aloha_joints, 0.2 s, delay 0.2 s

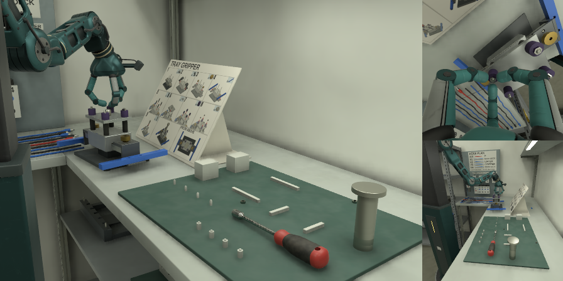R joints 31 25 84 -10 -70 -165, 503 -276 146, 0 -1 -100, -70 71 0, 18, tips 0 -17 136, 15 8 136, -15 9 137. Torso joints 842. Base. Camera -734 -200 361, 92 -29 -26, -30 -95 0
[0.539, 0.440, 1.467, -0.180, -1.229, -2.885, 0.12, 0.000, -0.017, 0.136, 0.015, 0.008, 0.136, -0.015, 0.009, 0.137, 0.842, 0.000, 0.000, 0.000]

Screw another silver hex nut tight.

[0.539, 0.440, 1.467, -0.181, -1.230, -2.880, 0.09, 0.000, -0.012, 0.136, 0.011, 0.006, 0.136, -0.011, 0.006, 0.137, 0.842, 0.000, 0.000, 0.000]
